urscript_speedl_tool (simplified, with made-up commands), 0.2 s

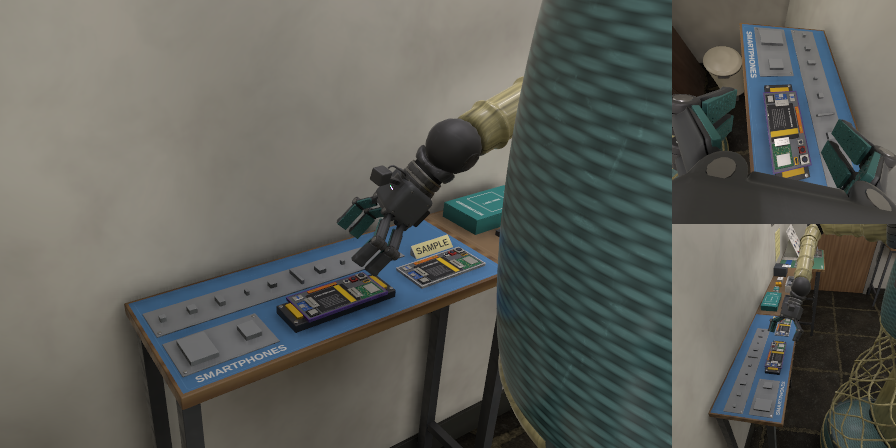R 43 509 905, -65 75 -11, -19 -1 98, 112. Camera 636, 1 46 89, 100 -2 0

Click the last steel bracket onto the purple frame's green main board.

speedl(in_tool([0.006, -0.006, 0.003, -0.08, 0.02, 0.13]), a=5)
rq_move(0)
